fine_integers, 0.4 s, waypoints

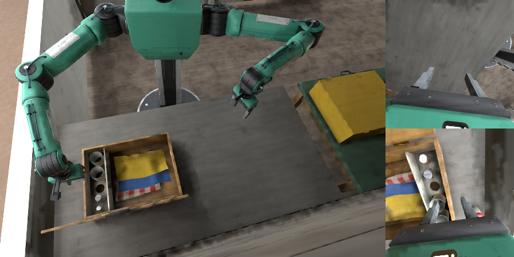R 733 -382 158, 0 0 -100, 17 -98 0, 55. L 465 326 245, -1 0 -100, -87 -49 1, 80. Base. Camera 990 27 1092, -45 8 -89, 7 100 6
73329,-38155,15756,31256,2740,4,5510,46460,32592,24545,27123,-15771,-73,7973,0,0,0

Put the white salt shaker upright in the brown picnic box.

66638,-45528,15763,31282,2754,-73,5510,46480,32616,24547,27130,-15775,-73,7973,-2,-5,0
